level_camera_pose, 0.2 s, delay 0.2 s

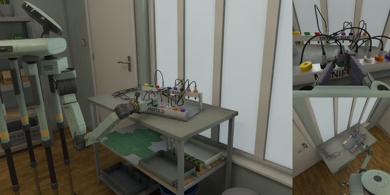R 29 428 1417, 75 -3 67, 67 -2 -75, 11. Base. Camera 1313, -1 27 96, 100 4 0
R507607604575497567567498425011 B500500500

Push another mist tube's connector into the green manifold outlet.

R508610605575500567567499425000
